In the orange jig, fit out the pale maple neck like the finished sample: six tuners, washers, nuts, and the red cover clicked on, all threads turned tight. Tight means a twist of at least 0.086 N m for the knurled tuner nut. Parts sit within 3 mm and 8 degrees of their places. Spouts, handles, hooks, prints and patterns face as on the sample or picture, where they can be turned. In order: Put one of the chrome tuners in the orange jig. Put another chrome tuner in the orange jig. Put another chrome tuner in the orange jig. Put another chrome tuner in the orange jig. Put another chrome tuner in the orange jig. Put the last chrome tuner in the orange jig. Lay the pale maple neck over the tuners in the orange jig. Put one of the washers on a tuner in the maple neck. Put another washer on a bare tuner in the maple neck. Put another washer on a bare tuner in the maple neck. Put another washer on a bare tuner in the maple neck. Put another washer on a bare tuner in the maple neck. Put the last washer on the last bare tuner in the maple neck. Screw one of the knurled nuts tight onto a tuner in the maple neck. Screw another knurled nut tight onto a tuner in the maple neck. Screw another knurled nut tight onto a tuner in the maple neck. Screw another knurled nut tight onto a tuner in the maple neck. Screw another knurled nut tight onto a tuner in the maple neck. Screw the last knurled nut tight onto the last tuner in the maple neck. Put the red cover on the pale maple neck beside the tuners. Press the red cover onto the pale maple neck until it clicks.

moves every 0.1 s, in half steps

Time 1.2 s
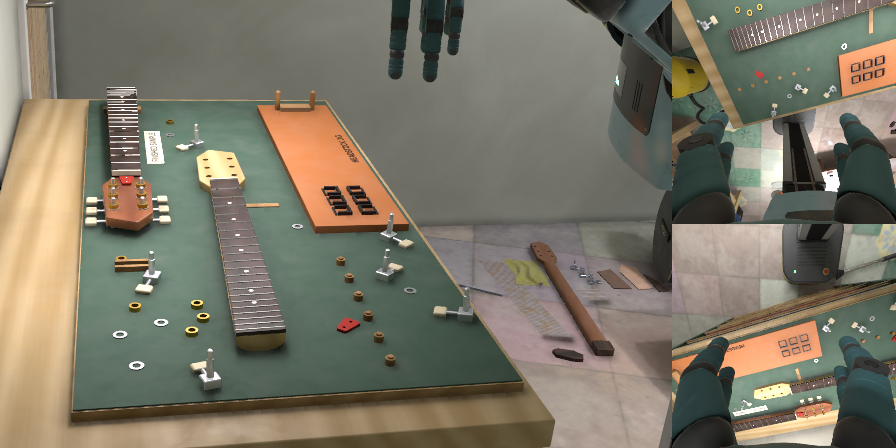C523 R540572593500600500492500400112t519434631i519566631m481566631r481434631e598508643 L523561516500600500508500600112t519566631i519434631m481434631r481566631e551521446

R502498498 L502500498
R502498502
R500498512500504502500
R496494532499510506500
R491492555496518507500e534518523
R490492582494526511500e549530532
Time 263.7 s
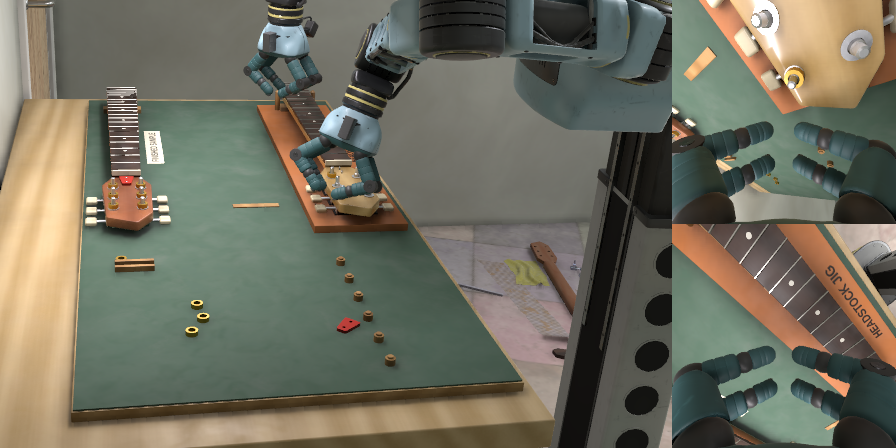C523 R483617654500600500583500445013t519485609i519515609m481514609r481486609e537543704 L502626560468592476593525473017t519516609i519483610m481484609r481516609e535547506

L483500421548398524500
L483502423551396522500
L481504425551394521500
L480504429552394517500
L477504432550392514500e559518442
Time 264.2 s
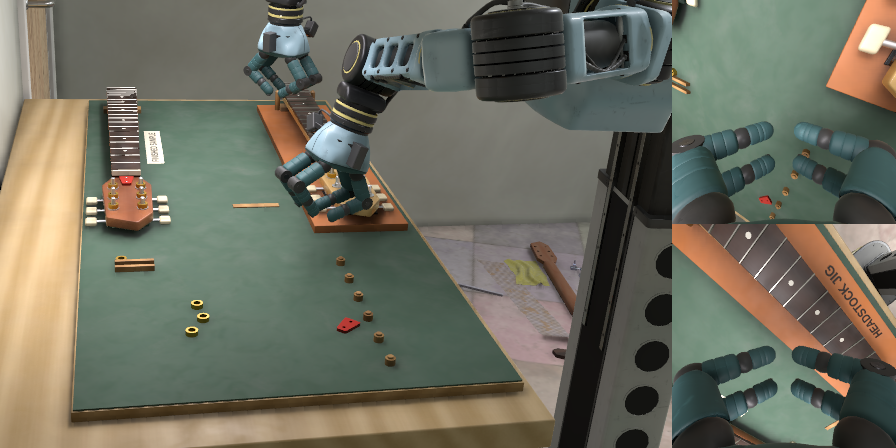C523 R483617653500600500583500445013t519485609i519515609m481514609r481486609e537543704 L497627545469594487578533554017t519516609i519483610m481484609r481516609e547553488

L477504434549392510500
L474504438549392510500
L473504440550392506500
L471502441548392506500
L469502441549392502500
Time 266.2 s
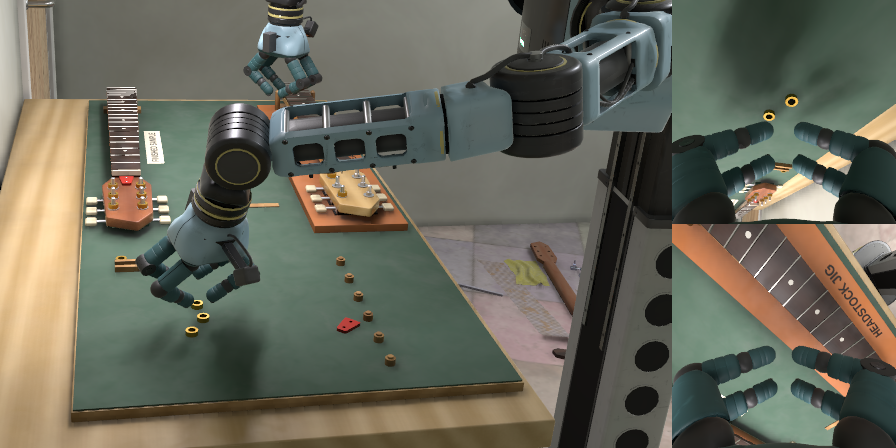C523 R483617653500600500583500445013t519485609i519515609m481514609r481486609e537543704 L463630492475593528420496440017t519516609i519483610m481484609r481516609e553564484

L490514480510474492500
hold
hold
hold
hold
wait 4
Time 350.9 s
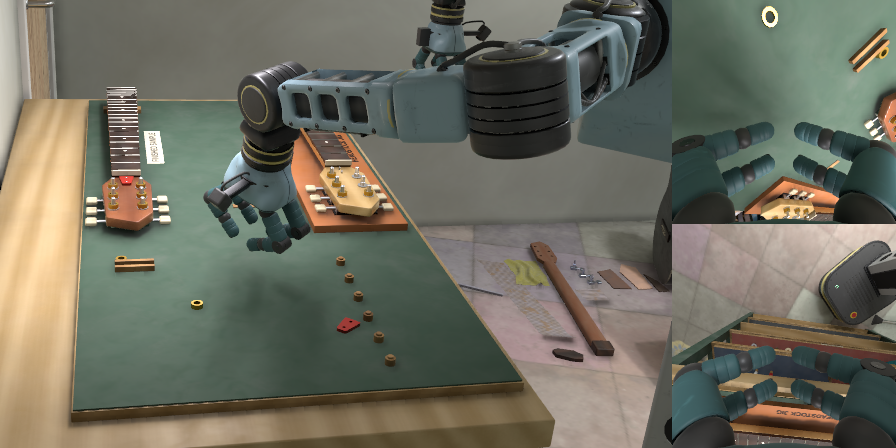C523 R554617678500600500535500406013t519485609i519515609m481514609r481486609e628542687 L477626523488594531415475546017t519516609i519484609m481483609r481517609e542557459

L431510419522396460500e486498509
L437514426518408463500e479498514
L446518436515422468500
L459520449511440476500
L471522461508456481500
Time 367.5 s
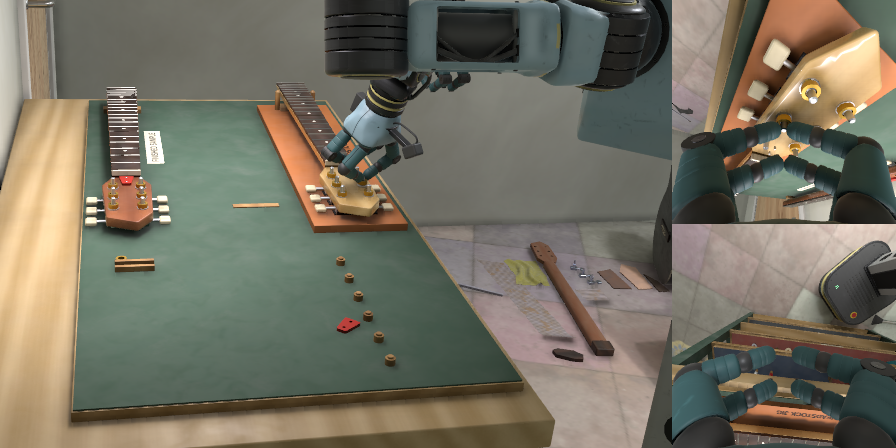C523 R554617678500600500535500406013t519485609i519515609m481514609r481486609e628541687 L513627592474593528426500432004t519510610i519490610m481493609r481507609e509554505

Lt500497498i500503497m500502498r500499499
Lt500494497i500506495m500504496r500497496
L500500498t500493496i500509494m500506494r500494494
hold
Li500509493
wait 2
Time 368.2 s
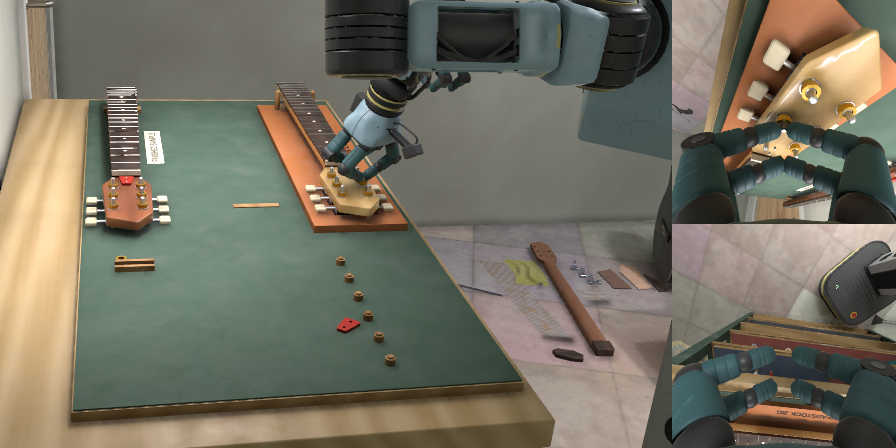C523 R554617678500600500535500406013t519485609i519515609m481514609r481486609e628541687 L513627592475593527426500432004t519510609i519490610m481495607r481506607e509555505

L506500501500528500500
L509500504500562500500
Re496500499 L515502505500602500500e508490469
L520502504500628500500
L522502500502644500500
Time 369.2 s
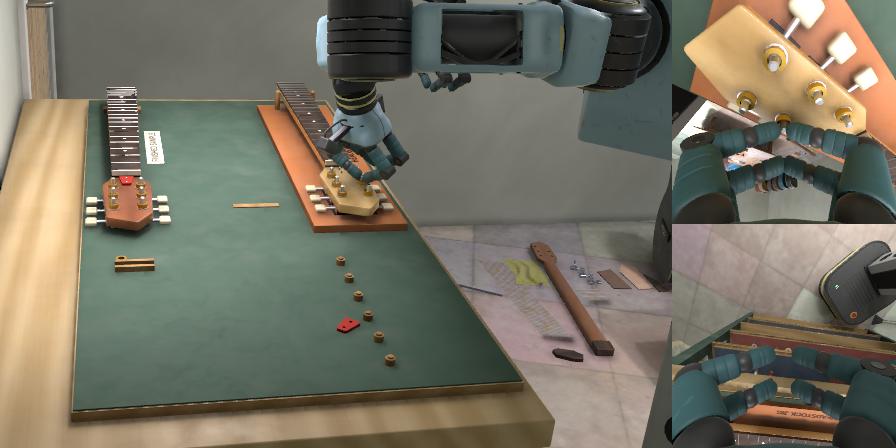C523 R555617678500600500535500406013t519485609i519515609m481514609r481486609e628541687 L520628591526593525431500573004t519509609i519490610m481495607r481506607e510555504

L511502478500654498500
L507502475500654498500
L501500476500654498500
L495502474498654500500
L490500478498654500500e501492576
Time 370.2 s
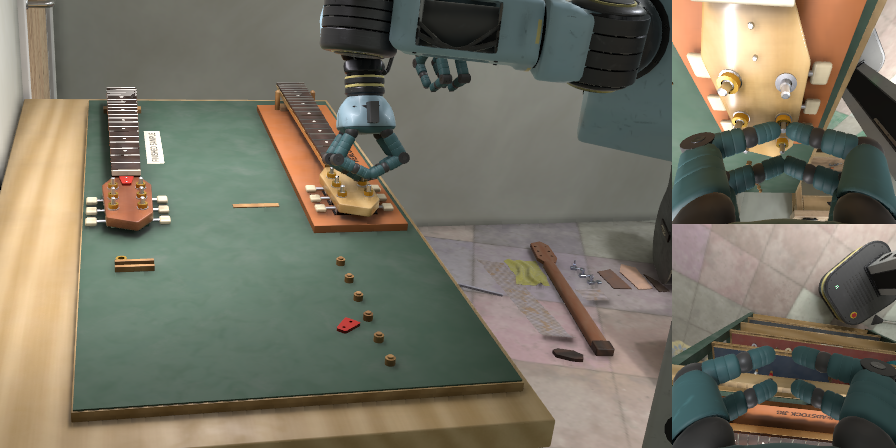C523 R554617678500600500535500406013t519485609i519515609m481514609r481486609e628541687 L517628582504593464599500512004t519509609i519489610m481495607r481506607e509554529

L476500505498654502500e502474509
L478500510498654502500e501472496
L481502514498654502500e499472484
L486502518498650502500
L490502518500632502500
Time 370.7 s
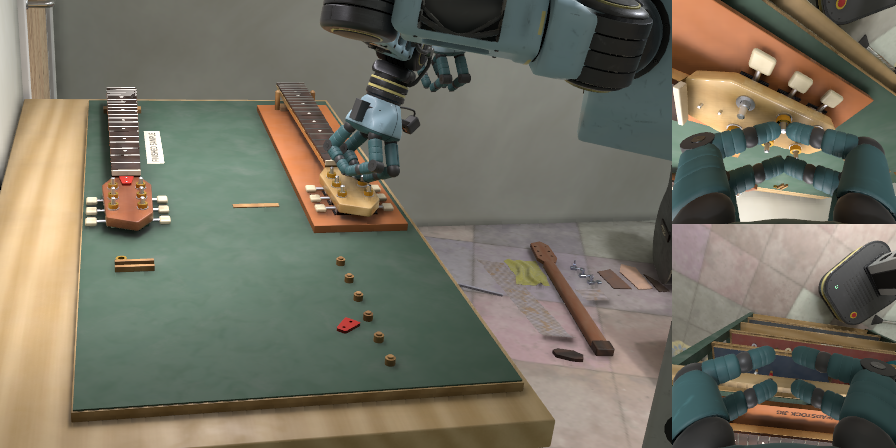C523 R554617678500600500535500406013t519485609i519515609m481514609r481486609e628541687 L512628584469593480555500417004t519509609i519490610m481495607r481506607e509548528

L495500515500610502500t500496497i500507495m500504497r500496497
L498500510500570502500t500499499i500503498m500501499r500499499
L501500506500536502500t500501500i500499500m500499500r500501500
Lt500503500i500496500m500497500r500503500
Lt500505500i500494500m500495500r500505500
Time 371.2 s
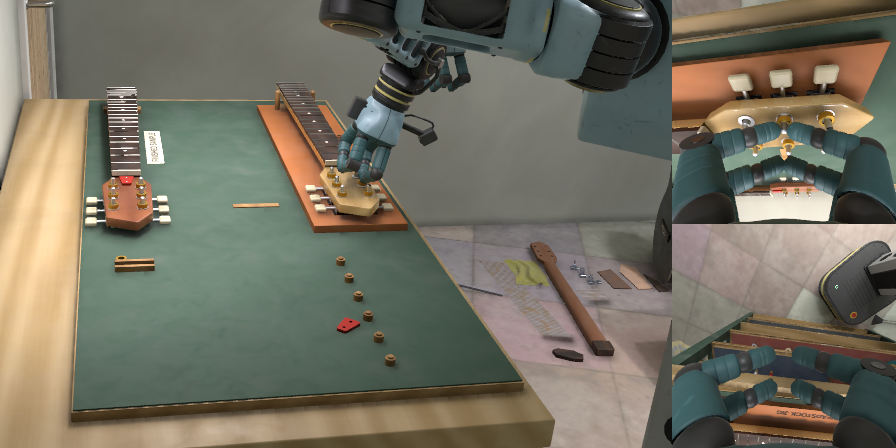C523 R554617678500600500535500406013t519485609i519515609m481514609r481486609e628541687 L511628587462592497508500400006t519511609i519489609m481493608r481508608e509546523

Li500496500
L500500498500500500500t500502500m500495500r500504500
Lm500496501r500503501
Lr500503501
Li500501499r500502501
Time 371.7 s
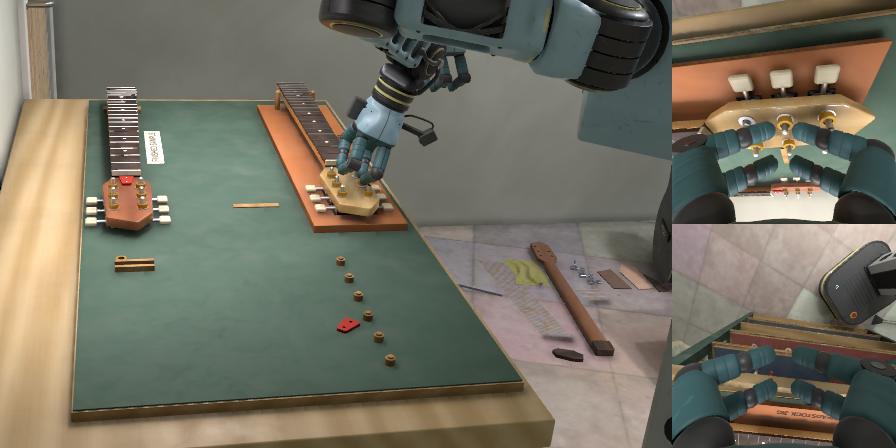C523 R554617678500600500535500406013t519485609i519515609m481514609r481486609e628541687 L511628587462592497508500400013t519514609i519485609m481486609r481514608e509546523

Li500501500
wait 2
L504498493500470500500
L504496489500438500500
L507496483500398500500
L510496482500372500500
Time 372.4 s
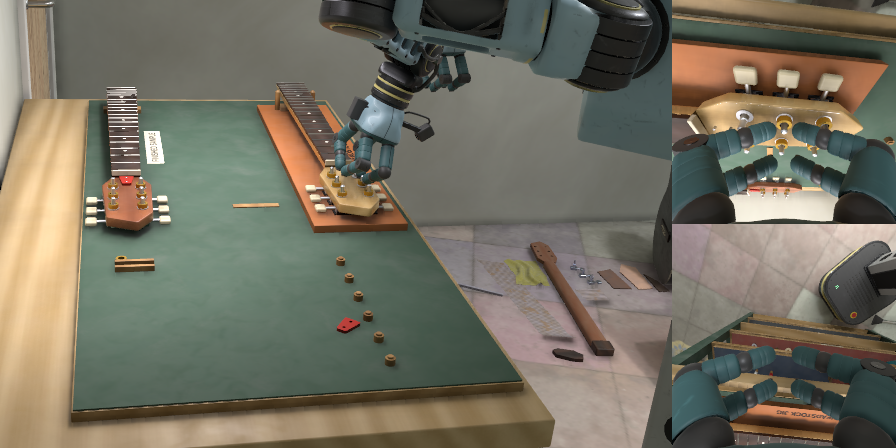C523 R554617678500600500535500406013t519485609i519515609m481514609r481486609e628541687 L512628586465593487536500407013t519514609i519486609m481486609r481514609e509547526

L514496480500356500500
L520496484500352500500
L523498486500350500500e501522515
L524498491500350500500e500522502
Re494500499 L523498497500348500500e498518489
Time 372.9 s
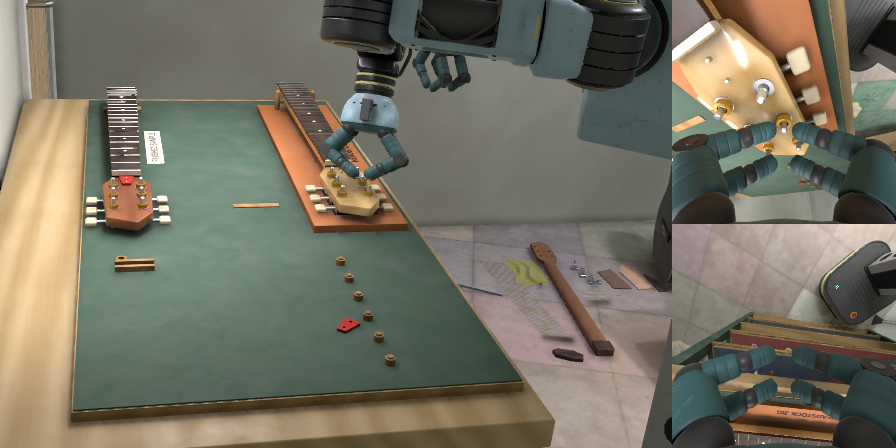C523 R554617678500600500535500406013t519485609i519515609m481514609r481486609e628541687 L516627582495593463599500486013t519514609i519486609m481486609r481514609e509552530

L524500501500348500500e495520474
L521500506500348502500e495516464
L518500510500348500500e493512452
L515498515500348500500
L513498519502348500500
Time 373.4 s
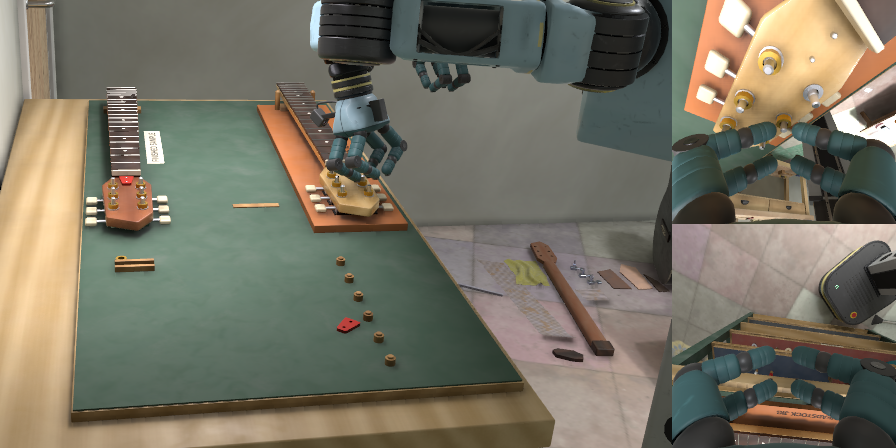C523 R554617678500600500535500406013t519485609i519515609m481514609r481486609e628541687 L521627585530593478557500582013t519514609i519486609m481486609r481514609e508555522

L508498520502348500500
L502500521500348500500
L496498520500348498500
L492498519500348498500e510490431
L488498518502348500500e511486437
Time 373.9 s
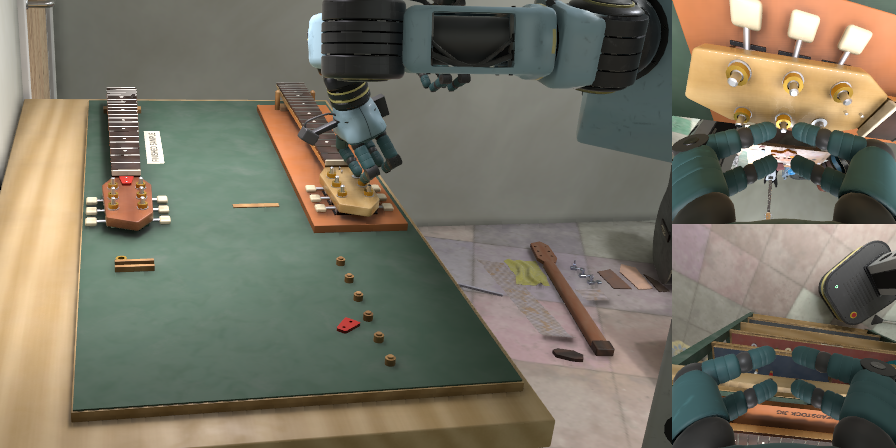C523 R554617678500600500535500406013t519485609i519515609m481514609r481486609e628541687 L521627590532593517452500588013t519514609i519486609m481486609r481514609e509556507

L485500513502348500500e510482449
Re498502500 L483500511502348500500e507482465
L480498506502348498500e505488487
L481500502502348498500e499494504
L480500498502352498500e494502517
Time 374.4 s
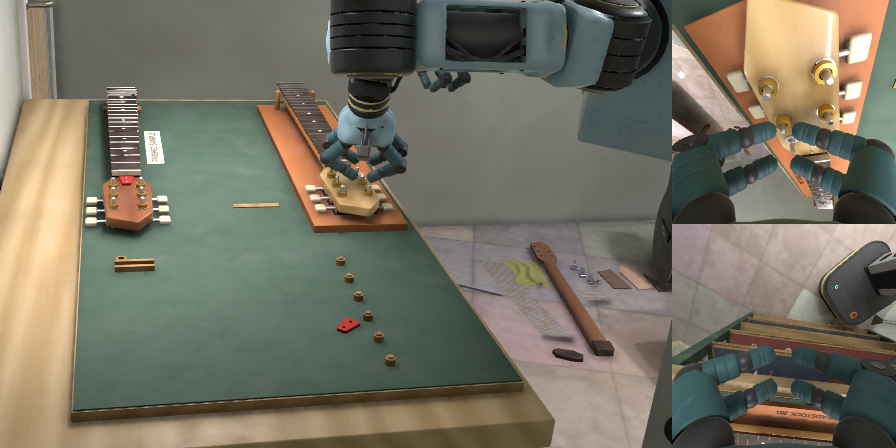C523 R554617678500600500535500406013t519485609i519515609m481514609r481486609e628541687 L516628593499593536400500498013t519514609i519486609m481486609r481514609e511553500

L483502494504368501500e492510529
L485502493504390501500t500495501i500505500m500505501r500496501e492510537
L491500494502428502500e494510531
Lt500495500i500505499m500505500r500495500e496502520
Lt500499500i500501500m500505500r500495500
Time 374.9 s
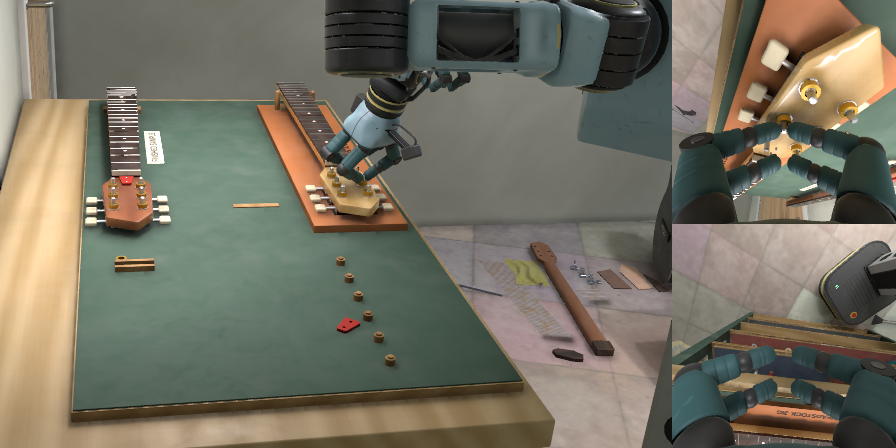C523 R554617678500600500535500406013t519485609i519515609m481514609r481486609e628541687 L513628592474593528426500433005t519510610i519490609m481490609r481511609e509554505

Lm500505500r500495500
Lm500504500r500495500
Lt500497498i500503498m500502498r500498498
Lt500496497i500506496m500504496r500496496
Lt500494496i500509494m500506494r500494494
hold
Lm500506495
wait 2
L506500501500528500500
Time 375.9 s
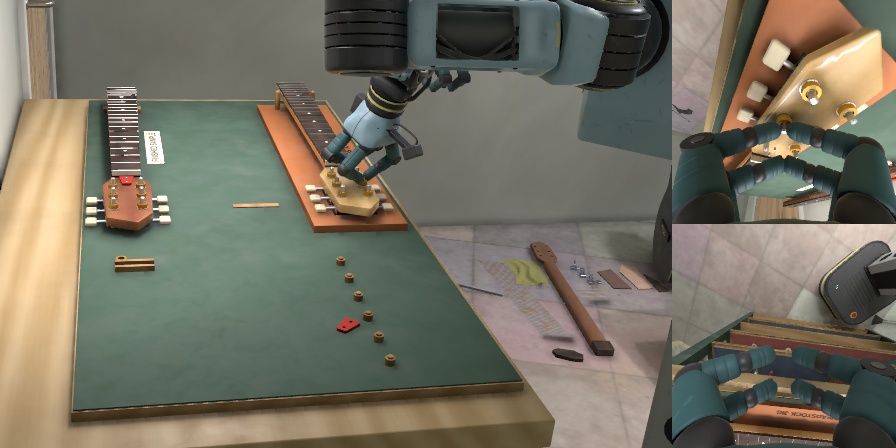C523 R554617678500600500535500406013t519485609i519515609m481514609r481486609e628541687 L513628592474593527426499432004t519510609i519490609m481495608r481506608e509554506

L509500504500562500500
L515500505500602498500
Re494500499 L520500504500628500500e508490471
L522500500500642500500e506492483
L523500497502650500500e501496496
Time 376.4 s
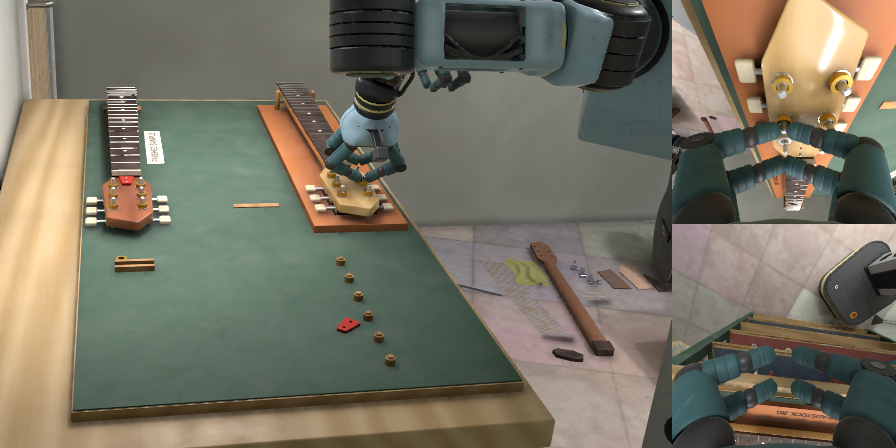C523 R554617678500600500535500406013t519485609i519515609m481514609r481486609e628541687 L516628593498593536400500494004t519510609i519490609m481495608r481506608e510552501

Re498502500 L522500492502652498500
L521500488502652498500
L518500483502652498500
L514500480500654498500
L511500478500654498500e489510573
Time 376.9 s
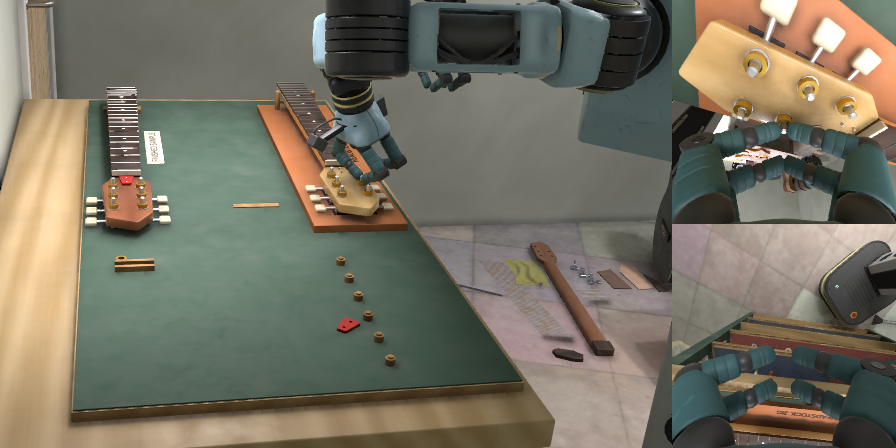C523 R555617678500600500535500406013t519485609i519515609m481514609r481486609e628541687 L521628590531593519449500586004t519510609i519490609m481495608r481506608e509555506

L507500475500654498500e492504582
L501500476500654500500
L495500476498654500500
L490500478498654500500
L486500481498652500500
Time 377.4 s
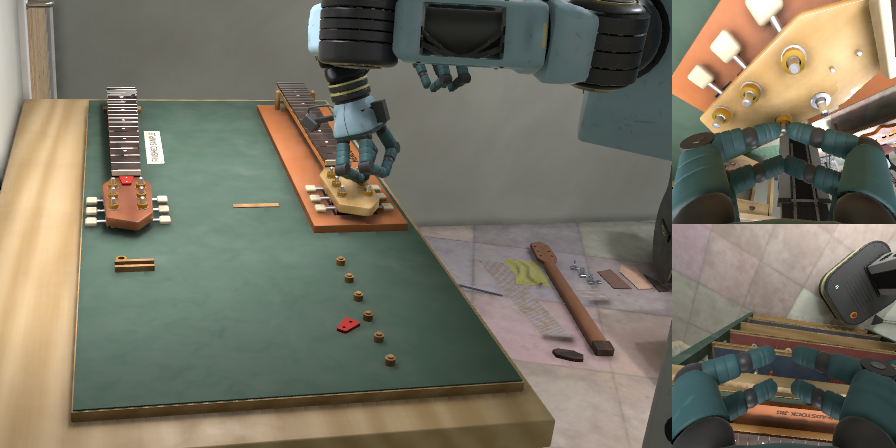C523 R554617678500600500535500406013t519485609i519515609m481514609r481486609e628541687 L521628585531593480554500584004t519510609i519490609m481495608r481506608e508556522

L483500484498652502500e506490560
L480500490498652502500e507482548
L476500495498654502500e507476538
L476500499498654502500
L476500505500654502500
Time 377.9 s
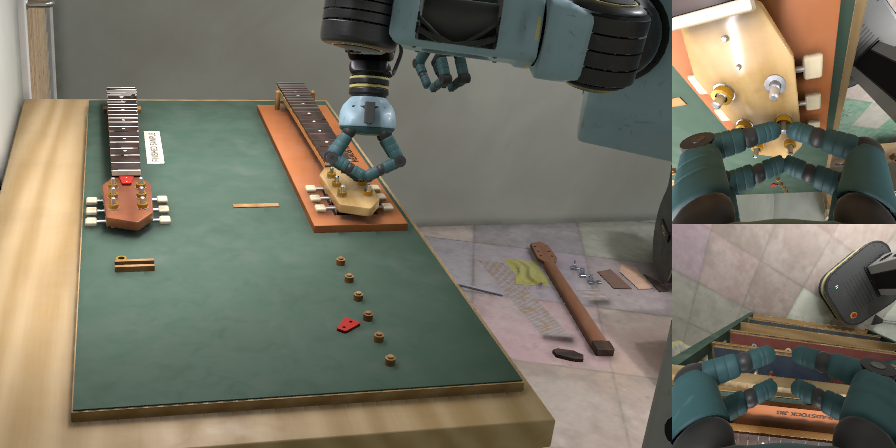C523 R554617678500600500535500406013t519485609i519515609m481514609r481486609e628541687 L516628582496593463599500490004t519510609i519490609m481495608r481506608e509552530

L480500510500654502500
L483500515498652502500
L486500518498650502500
L490500518498634502500
L495500515500610502500t500495497i500507495m500504497r500496497
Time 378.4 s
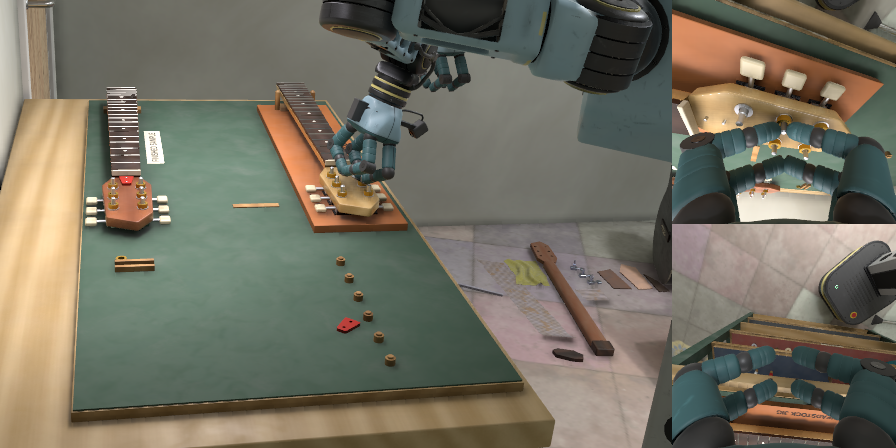C523 R554617678500600500535500406013t519485609i519515609m481514609r481486609e628541687 L511628585465593486538500408004t519510609i519490609m481495608r481506608e509548526

L498500510500570502500t500498499i500502498m500501499r500499499
Lt500501500i500499500m500499500r500501500
L502500502500512500500t500504500i500497500m500497500r500503500
L502500500t500506500i500494500m500495500r500505500
Li500496500
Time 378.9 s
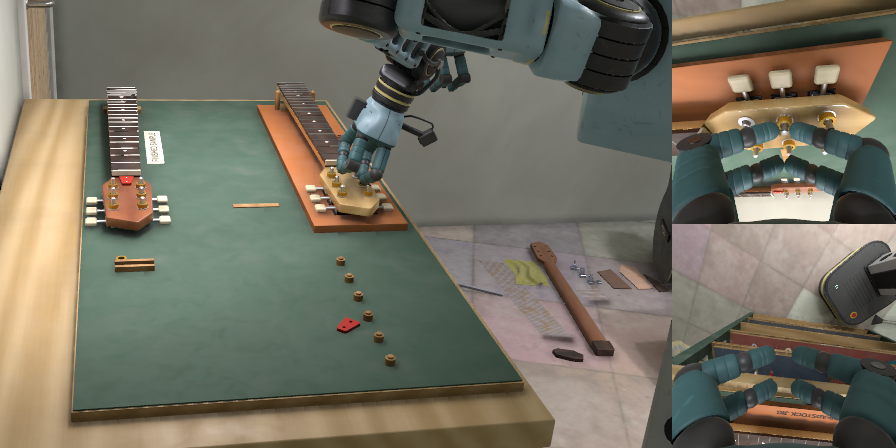C523 R554617678500600500535500406013t519485609i519515609m481514609r481486609e628541687 L511628587462593497508500400010t519513609i519487609m481492608r481509608e509546523

Lt500501500i500498500m500495500r500505500
Lm500496501r500503501
Lr500503501
Lm500498501
hold
Li500501500
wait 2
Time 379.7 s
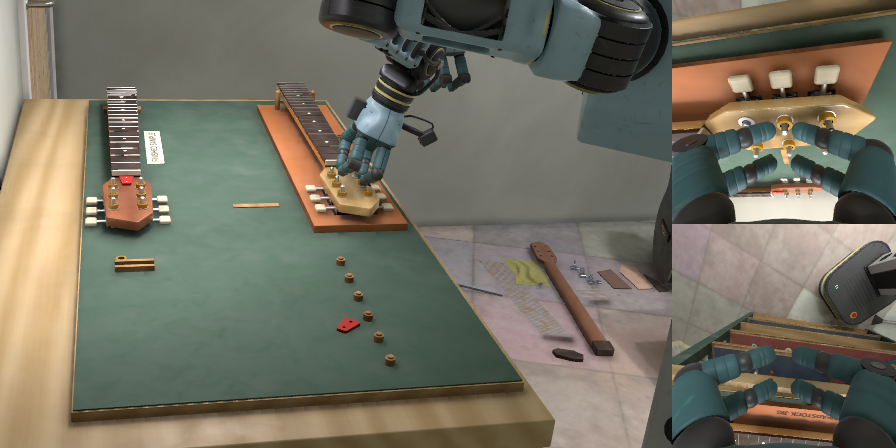C523 R554617678500600500535500406013t519485609i519515609m481514609r481486609e628541687 L511628587462593497508500400013t519514609i519485609m481486609r481515609e509546523

L502498492500470500500
L502498488500438500500e501504527
L507498483500398500500e502508539
L510496482500372500500
L516496483500356500500
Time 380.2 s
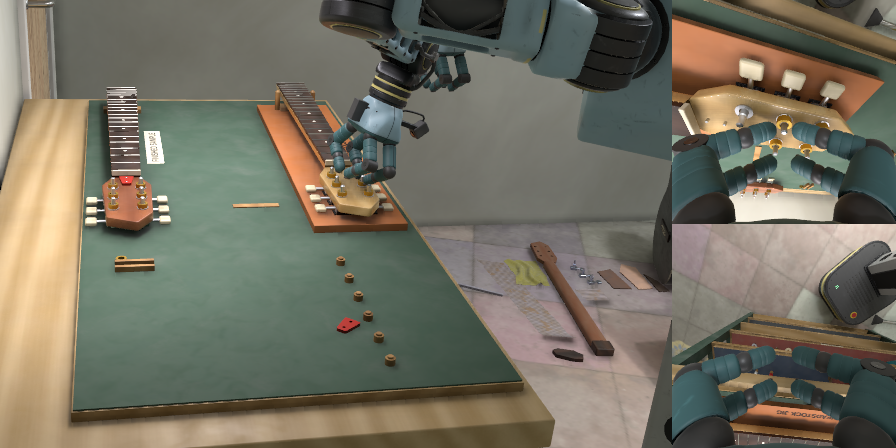C523 R554617678500600500535500406013t519485609i519515609m481514609r481486609e628541687 L512628585468593480553500415012t519514609i519486609m481486609r481515609e509548528

L520496484500350500500
L523498486500350500500
L524498491500350500500
L523498497500348500500
L522498500500348500500e495518476
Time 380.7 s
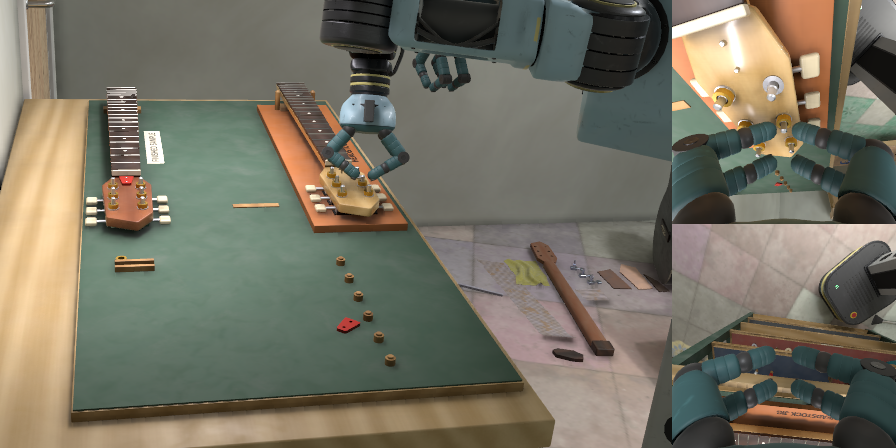C523 R554617678500600500535500406013t519485609i519515609m481514609r481486609e628541687 L517627582503593463600500508012t519514609i519486609m481486609r481515609e509553530

L521500506500348500500e493512464
L520500510500348500500
L517500516500348500500
L513498519500348500500
L506498520500348500500
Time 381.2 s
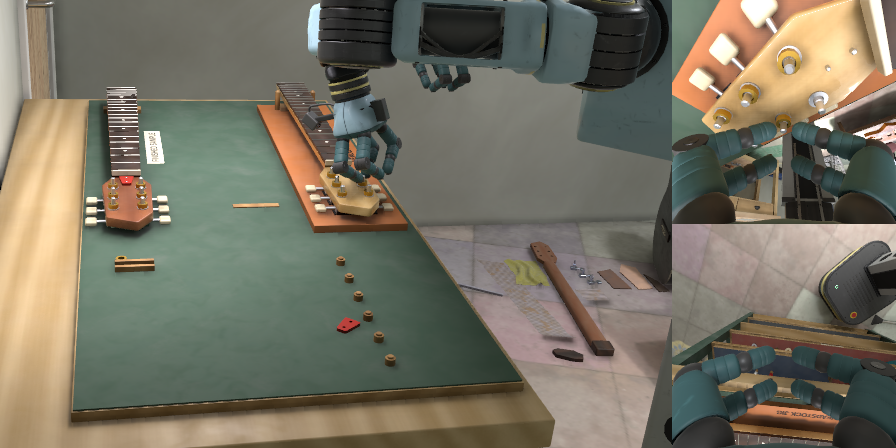C523 R554617678500600500535500406013t519485609i519515609m481514609r481486609e628541687 L522628586534593486538500593012t519514609i519486609m481486609r481515609e508556520

L502498521500348500500e503496425
L496498520502348500500e507490426
L492498519502348500500e510486431
L489500516502348498500e511488437
Re498506502 L485500513502348498500e512486451
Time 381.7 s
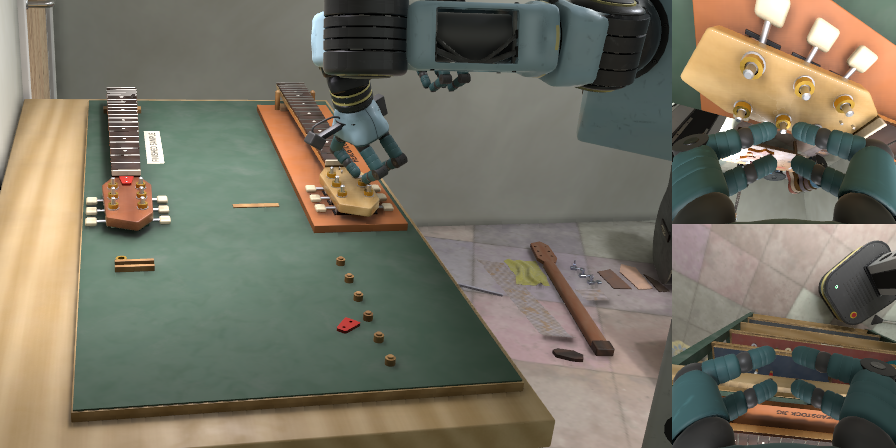C523 R554617678500600500535500406013t519485609i519515609m481514609r481486609e628541687 L520628591527593524434500575012t519514609i519486609m481486609r481515609e509554504

L482498511502348498500e508482469
L480500506502348498500
L481500502502348498500
L480502498502352498500
L483500494502368500500
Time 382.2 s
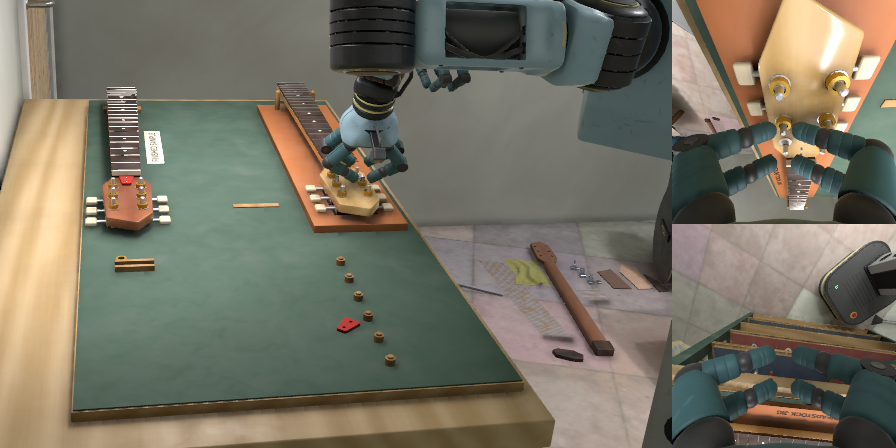C523 R554617678500600500535500406013t519485609i519515609m481514609r481486609e628542687 L515628593491593536403500477012t519514609i519486609m481486609r481515609e510552501

L485500495502390502500t500495500i500505500m500505500r500495500e490510537
L491500494502428502500e494506531
Lt500495500i500505500m500505500r500495500e496502518
Lt500499500i500500499m500505500r500495500
Lm500505500r500495500
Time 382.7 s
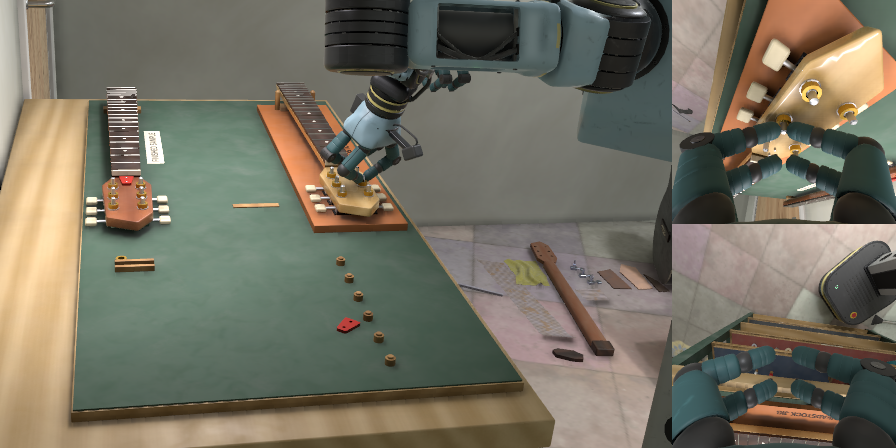C523 R555617678500600500535500406013t519485609i519515609m481514609r481486609e628542687 L513628592474593528426499432005t519510610i519489610m481491609r481509609e509554506

Lt500501499i500500499m500505500r500495500
Lt500494496i500509494m500507494r500493494
Lt500489491i500517487m500514486r500486486
Lt500485487i500522480m500518479r500482479
Lt500486488i500520481m500516483r500484483
Lt500488491i500517486m500512489r500488489
Lt500491494i500514490m500509493r500492494
Lt500492495i500512492m500507495r500493495
hold
Lm500507494
L504500501500514500500
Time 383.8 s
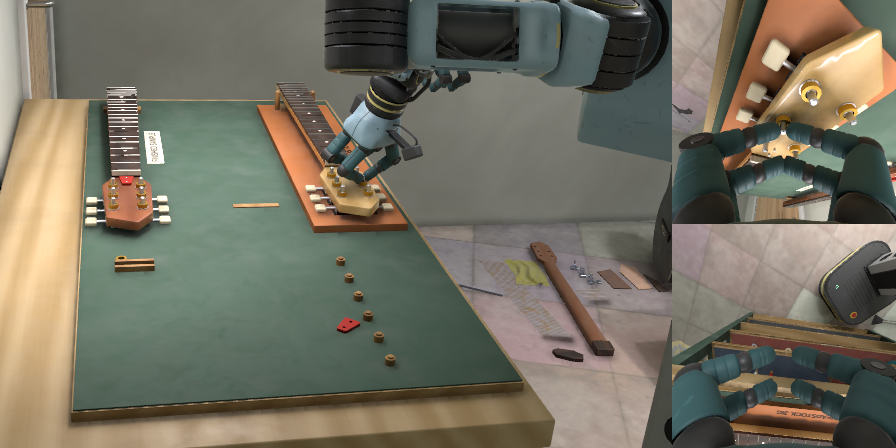C523 R554617678500600500535500406013t519485609i519515609m481514609r481486609e628542687 L513628592474593528426499432004t519509609i519489609m481495608r481505607e509554506

L507500504500540500500
L511500504500574500500e506490473
L518500504500604500500t500491493i500513490m500509492r500492493e508488471
L520502502500626500500t500490492i500515488m500511491r500490491e507488477
L522500500500636500500t500489490i500517485m500512488r500488489
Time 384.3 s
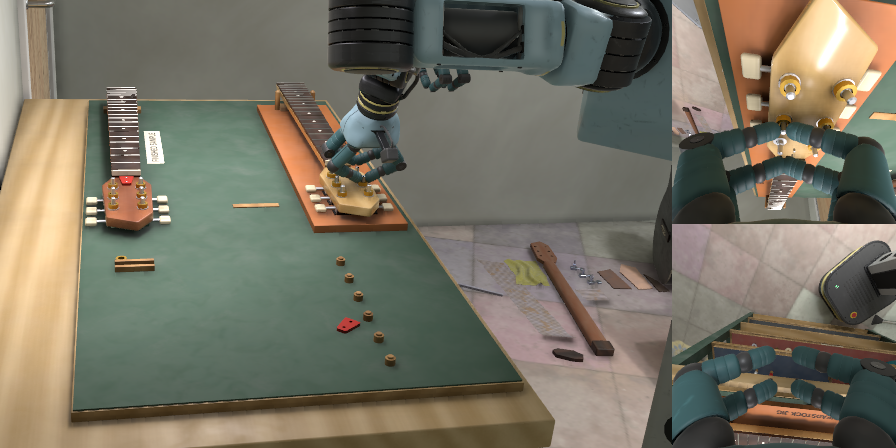C523 R554617678500600500535500406013t519485609i519515609m481514609r481486609e628542687 L515628593492593536402499479004t519510609i519489609m481495607r481505607e510552501

L521500496500640498500t500487489i500519483m500514486r500486487
L520500492502640498500t500486488i500520481m500516485r500485486
L519500487502640498500t500485486i500522478m500517483r500483483
L517500485502642498500
L514500480500642500500
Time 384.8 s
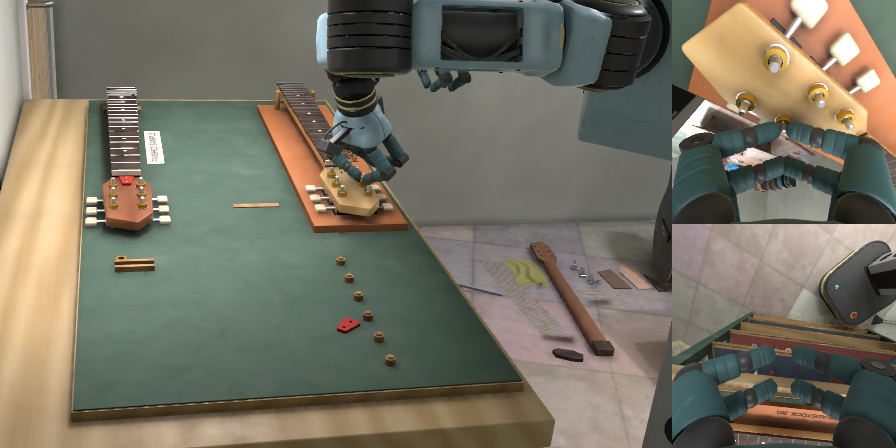C523 R555617678500600500535500406013t519485609i519515609m481514609r481486609e628542687 L520628591526593526430500571004t519509609i519489609m481496607r481505606e510554504

L510500480500642500500
L507500477500642500500e492506572
L503500476500642498500e495502576
L497500477500642500500e497498577
L492500478498640500500e499498575
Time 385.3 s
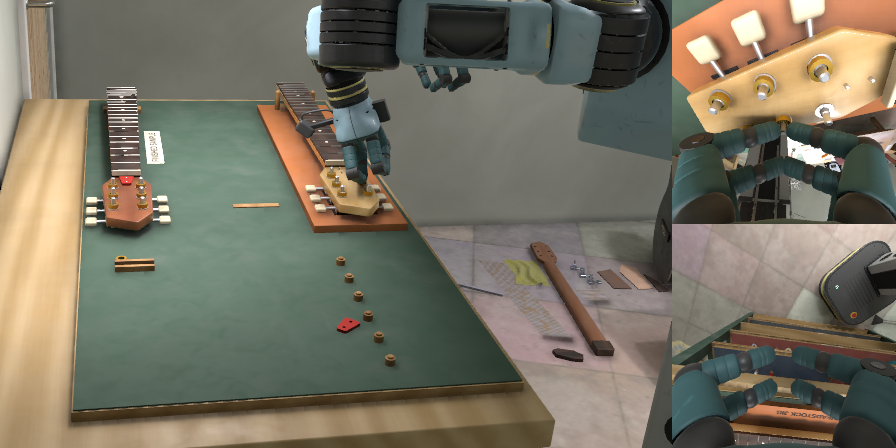C523 R554617678500600500535500406013t519485609i519515609m481514609r481486609e628542687 L522628586536593491524500597004t519509609i519489609m481496607r481505606e508555518

L487500481498640502500e503496568
L485500483498640500500e505494558
L482502486500640500500e506492552
L480500490498636500500e506490542
L481500494498628502500e506484532
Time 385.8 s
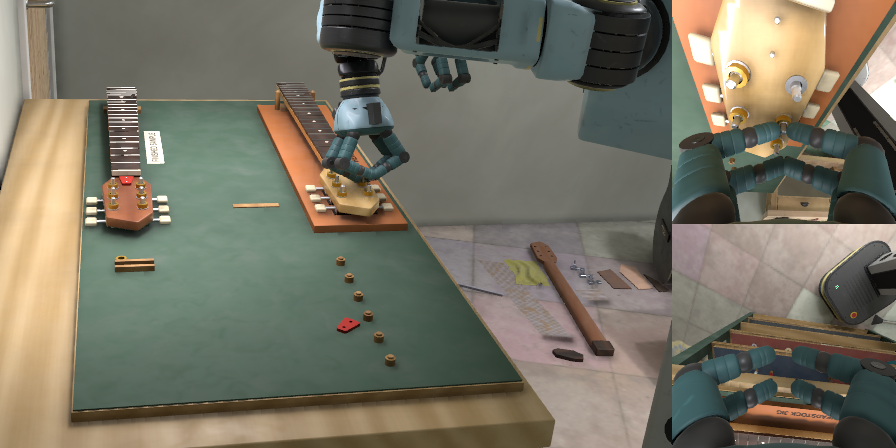C523 R554617678500600500535500406013t519485609i519515609m481514609r481486609e628542687 L518628582512593465595500532004t519509609i519489609m481496607r481505606e509554529

L480500498498622502500
L481502502500614502500
L483502505500608502500
L486502507500600502500
L488500508498594502500
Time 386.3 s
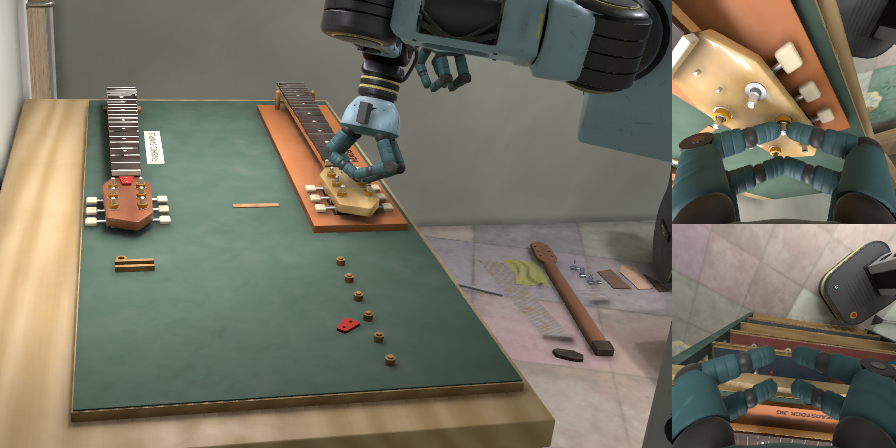C523 R555617678500600500535500406013t519485609i519515609m481514609r481486609e628542687 L514628583482593467588501453004t519509609i519489609m481496607r481505606e509550530

L490500508498586500500
L492500509498578500500
L492500509500572500500
L494500509500566502500
L496500507500550502500t500492494i500513490m500509492r500491492
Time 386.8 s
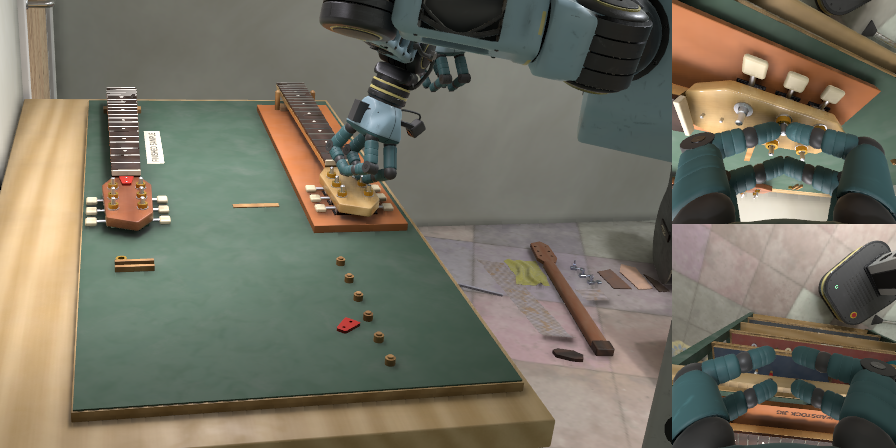C523 R554617678500600500535500406013t519485609i519515609m481514609r481486609e628542687 L512628585467593482549500413003t519509608i519490609m481496607r481505606e509548527

L499500504500530502500t500500501i500500499m500499500r500499500
Lt500502500i500498500m500498500r500502500
L500502500500504500500t500504500i500495500m500496500r500504500
Lt500505500i500495500m500497499r500504499
Lt500503500
